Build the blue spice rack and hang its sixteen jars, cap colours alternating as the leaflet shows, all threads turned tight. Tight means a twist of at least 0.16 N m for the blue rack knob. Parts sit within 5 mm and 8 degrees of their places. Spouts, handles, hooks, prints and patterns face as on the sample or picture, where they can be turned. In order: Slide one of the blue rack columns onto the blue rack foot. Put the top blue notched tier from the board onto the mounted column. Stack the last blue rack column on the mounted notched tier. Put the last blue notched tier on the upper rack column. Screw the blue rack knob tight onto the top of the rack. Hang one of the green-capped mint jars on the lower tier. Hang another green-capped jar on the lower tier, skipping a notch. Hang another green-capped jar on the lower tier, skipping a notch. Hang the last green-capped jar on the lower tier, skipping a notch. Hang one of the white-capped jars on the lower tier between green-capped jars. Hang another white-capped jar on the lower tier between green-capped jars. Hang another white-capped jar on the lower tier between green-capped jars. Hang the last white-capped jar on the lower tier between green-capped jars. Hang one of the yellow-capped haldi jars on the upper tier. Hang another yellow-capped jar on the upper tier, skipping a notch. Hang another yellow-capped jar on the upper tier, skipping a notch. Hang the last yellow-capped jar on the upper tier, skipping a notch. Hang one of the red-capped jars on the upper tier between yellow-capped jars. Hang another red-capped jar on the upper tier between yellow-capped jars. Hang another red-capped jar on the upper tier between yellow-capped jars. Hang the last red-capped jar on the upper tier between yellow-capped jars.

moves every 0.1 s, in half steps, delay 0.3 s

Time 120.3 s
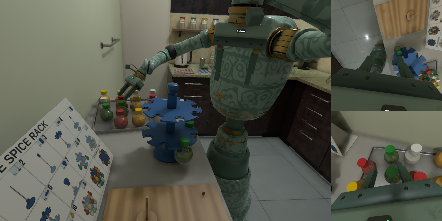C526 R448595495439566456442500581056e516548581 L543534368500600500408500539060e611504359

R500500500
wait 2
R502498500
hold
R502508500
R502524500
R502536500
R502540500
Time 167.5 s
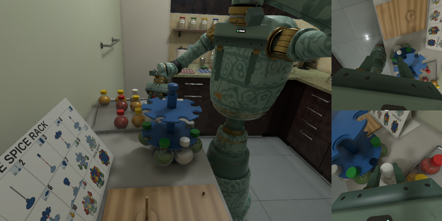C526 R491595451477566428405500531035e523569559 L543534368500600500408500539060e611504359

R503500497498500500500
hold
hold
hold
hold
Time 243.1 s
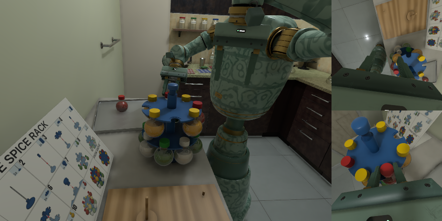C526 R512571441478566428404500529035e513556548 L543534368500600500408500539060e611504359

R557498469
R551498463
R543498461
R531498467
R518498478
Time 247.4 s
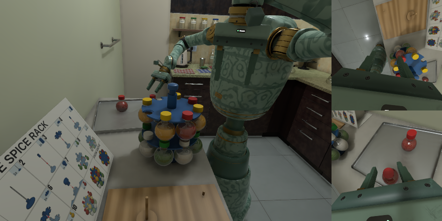C526 R487595523451566443424500565056e543534617 L543534368500600500408500539060e611504359

hold
R500518498
R500534498
R502542499
R502538500
R502526500
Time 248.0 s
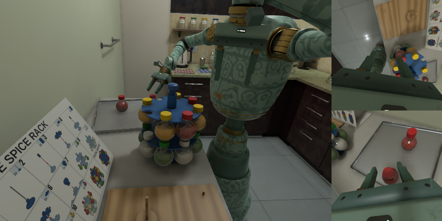C526 R488599523450566443425500566056e542537616 L544534368500600500408500539060e611504359

R502512500
hold
hold
R500498500500500500460
R500498500500500500460
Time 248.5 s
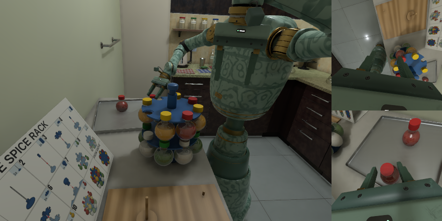C526 R488605523450566443425500566056e543540615 L544534368500600500408500539060e611504359

R500500500500500500460
R500500500500500500490
R500500500500500500490
R500500500500500500490
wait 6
R500502500
hold
hold
R500488500
R500474498
R501456488
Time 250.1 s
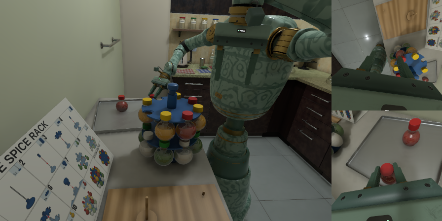C526 R488604523451566443425500566035e543540615 L544534368500600500408500539060e611504359

R503448474
R503450447500494502500
R506460421500486500500
R507464407500484500500
R508464403500484500500
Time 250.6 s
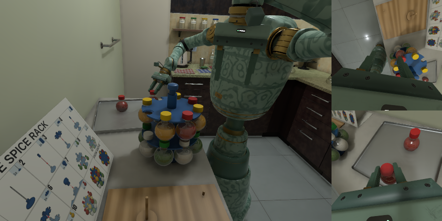C526 R488594517451566442424500565035e540539613 L544534368500600500408500539060e611504359

R508466403500484500500e453542434
R508466403500484500500
R508464403498484501500
R508464403498482501500
R510464404500482500500
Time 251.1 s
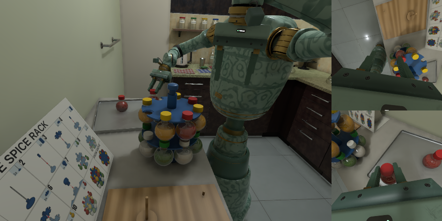C526 R490585491460566436415500553035e527549597 L543534368500600500408500539060e611504359

R510464404500484500500
R510464404500484500500
R510464405498484500500
R508466411500486500500
R507470423500488500500e480494425
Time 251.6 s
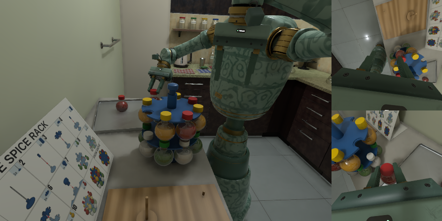C526 R492576465471566431408500539035e515551574 L543534368500600500408500539060e611504359

R506478444500490502500
R503486464498494501500
R502492484
hold
hold
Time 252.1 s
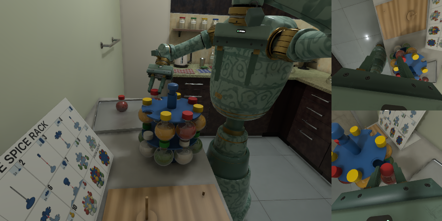C526 R493570447478566428404500529035e510549557 L543534368500600500408500539060e611504359

hold
R500498500
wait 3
R506498491
R513496483
R517496473
R518498470
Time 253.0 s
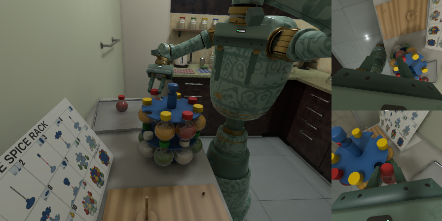C526 R493570446478565428404500529035e510549556 L543534368500600500408500539060e611504359

R518500470
R517500475
R510504486
R505510497
R511508505
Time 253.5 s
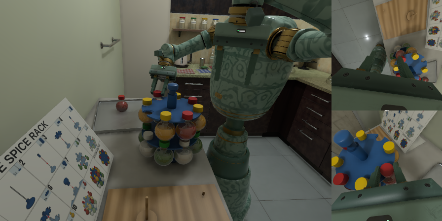C526 R498570439478565428404500529035e510550548 L543534368500600500408500539060e611504359

R520502509
R536498513
R552498515
R562498509
R565500502
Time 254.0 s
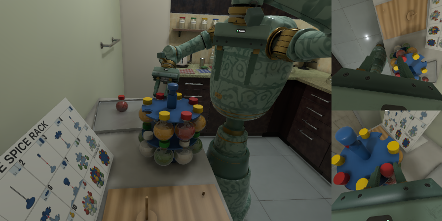C526 R501571439478565428404500529035e510551549 L543534368500600500408500539060e611504359

R566500492e512518478
R566498484e512518468
R562498474e513514458
R558500467e513514450
R551498461e514510446
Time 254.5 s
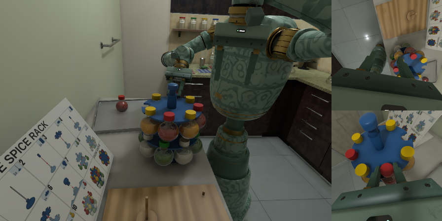C526 R517571440478566428404500529035e513555546 L543534368500600500408500539060e611504359

R541498461e515506448
R529498468e512502460
R518500478e509502473
R509498490
R503498497
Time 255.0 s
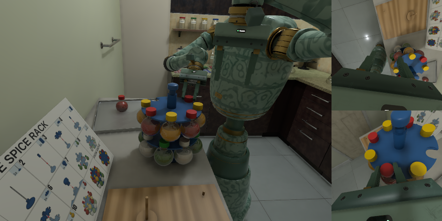C526 R530571432478566428404500529035e516557535 L543534368500600500408500539060e611504359

hold
hold
hold
R501498502500500500521
hold
hold
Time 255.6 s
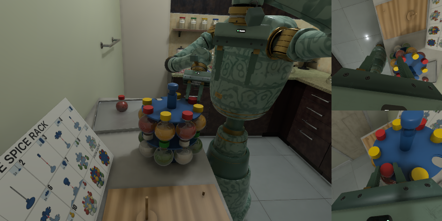C526 R532571429478566428404500529035e517557531 L543534368500600500408500539060e611504359

R500500500
R500496506
R506488518
R507478539
R505468561500502500500
R488474573500506500500
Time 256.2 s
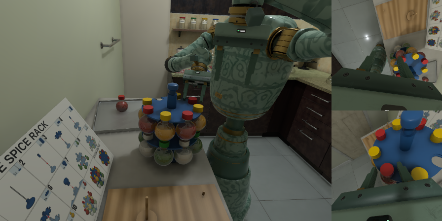C526 R532571429478566428404500529056e517557531 L543534368500600500408500539060e611504359

R460494577500512500500e490500574
R435512576500518498500e497506586
R422524573500520498500e502506591
R416528572500520500500e506502588
R414530569502522500500e511500585
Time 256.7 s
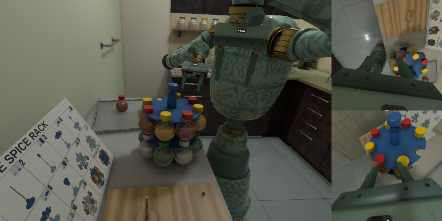C526 R527566446473565429406500535056e513556549 L544534368500600500408500539060e611504359

R414528569502522500500
R414530569500522500500
R414530571500522500500
R414528569500522500500
R414528569500522502500
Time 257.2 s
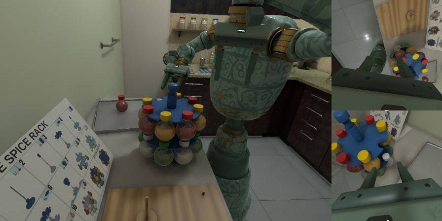C526 R505573465461566436415500552056e516555571 L544534368500600500408500539060e611504359

R416530570500520502500
R416528570500520500500
R416528570502522500500
R416528570502522500500
R416528570500522500500
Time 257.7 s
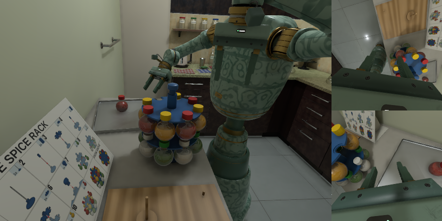C526 R482581484449565444426500568056e521551586 L544534368500600500408500539060e611504359

R414528569500522500500
R416528572500522500500
R419528568500520502500
R424526563500518502500
R439520553500516500500e501506496
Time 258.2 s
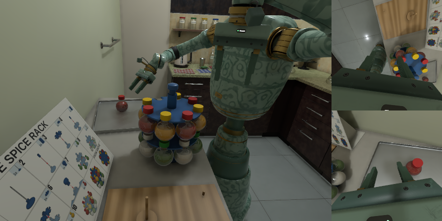C526 R459589502439566456441500581056e523549592 L544534368500600500408500539060e611504359

R458514537500512500500
R476508521
R492502508502502500500
R500498500
hold
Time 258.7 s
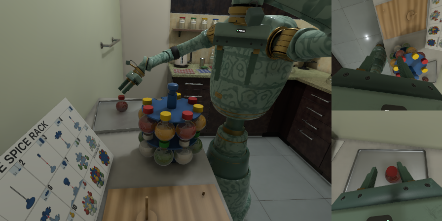C526 R443595515434566464453501588056e523550592 L543534368500600500408500539060e611504359

hold
hold
R500518500
R500534500
R500542500
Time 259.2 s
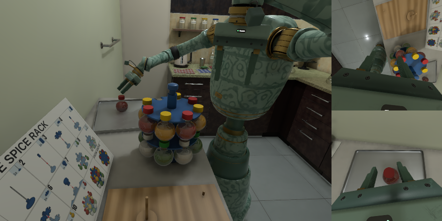C526 R442595516433566465454500589056e523550591 L543534368500600500408500539060e611504359

R502538500
R502526500
R500510500
R500504500
hold
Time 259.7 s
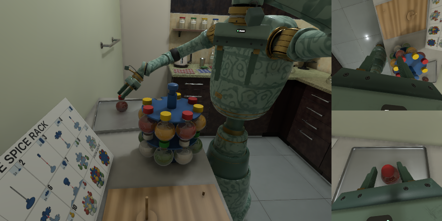C526 R442604516433566465453500589056e524553589 L543534368500600500408500539060e611504359

hold
R502498500500500500460
R502498500500500500460
R500498500500500500460
R500500500500500500490
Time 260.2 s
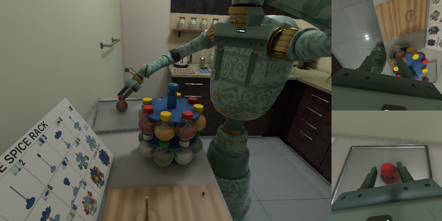C526 R442605516433566465454500589056e524554589 L543534368500600500408500539060e611504359

R500500500500500500490
R502500500500500500490
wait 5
R500484502
R502468499500498500500
R509452488500494502500
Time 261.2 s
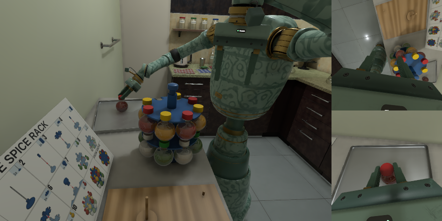C526 R442605516433566465454500589035e524554589 L543534368500600500408500539060e611504359

R519446472500490502500
R538452448500482500500
R554460427498476500500
R563466415498472500500
R563466413500472500500
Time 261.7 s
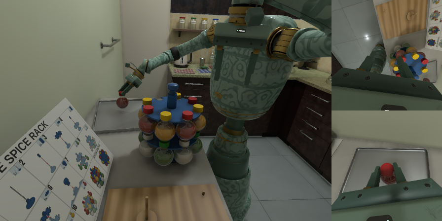C526 R444596513434565463450499587035e523550591 L543534368500600500408500539060e611504359

R566466411500472500500
R565464413500470500500
R565466413500470500500
R565466413500472500500
R565466413500472500500e477502451
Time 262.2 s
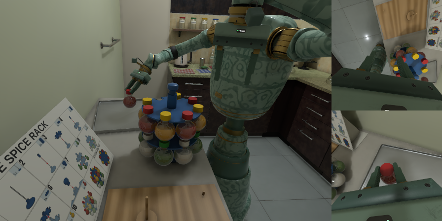C526 R462586489447566447429500570035e518549584 L543534368500600500408500539060e611504359

R565464413500472500500e478500447
R565464413498470500500e477496443
R565464415498472500500e478492439
R561468421500474500500e481492437
R556470427500476500500
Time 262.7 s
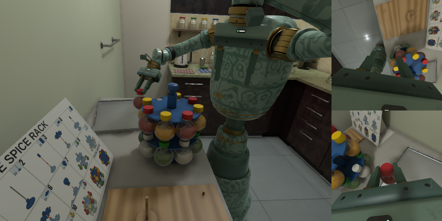C526 R479577466462566435413499549035e512548571 L543534368500600500408500539060e611504359

R540478446500482500500
R525486467500488500500
R514492485
hold
hold
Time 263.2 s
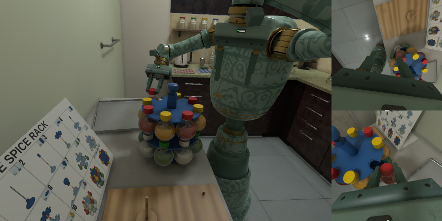C526 R492570448477566428405499530035e508546557 L543534368500600500408500539060e611504359

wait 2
R506498493
R513498483
R519498474
R520500470
R518500471
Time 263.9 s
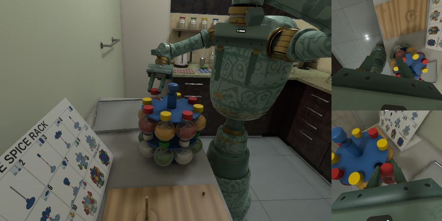C526 R494569445478566428404500529035e508546555 L543534368500600500408500539060e611504359

R514500477
R510506486
R505510495
hold
hold
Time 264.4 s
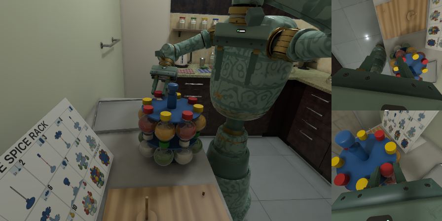C526 R498570438478566428404500529035e508547548 L543534368500600500408500539060e611504359

hold
hold
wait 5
R501500502500500500521
hold
hold
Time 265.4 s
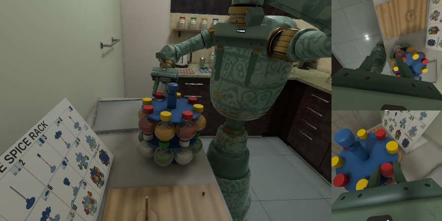C526 R499571438478566428404500529035e509547548 L543534368500600500408500539060e611504359

R500498500
R501494504
R505484514
R504472526
R500460541500504500500
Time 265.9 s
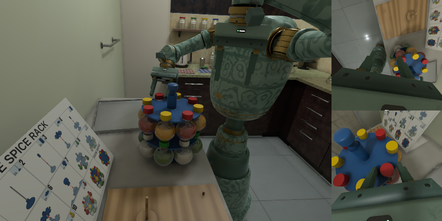C526 R499571438478566428404500529056e508547549 L543534368500600500408500539060e611504359

R484462554500512500500
R458472560500522500500
R437484562500530500500e503494544
R426488564500534500500
R427492562500536500500
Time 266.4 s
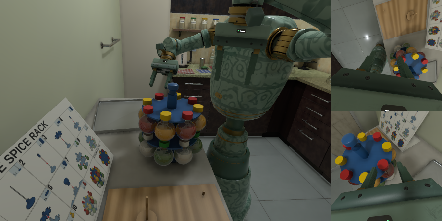C526 R495562450472566430407500537056e507542558 L544534368500600500408500539060e611504359

R429490558500534500500
R445492548500528500500
R461494533500518500500
R479496519500510500500
R492498508
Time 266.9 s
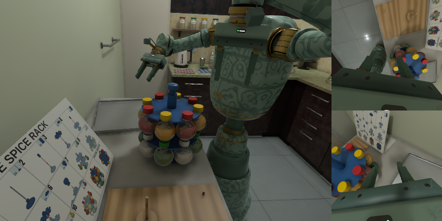C526 R477560465453566441422500563056e508540567 L543534368500600500408500539060e611504359

hold
hold
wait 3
R502500499
hold
hold
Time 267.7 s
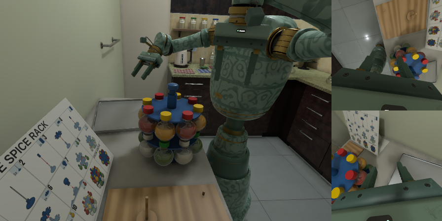C526 R474560468450566443425500566056e508540569 L543534368500600500408500539060e611504359

hold
hold
hold
hold
hold
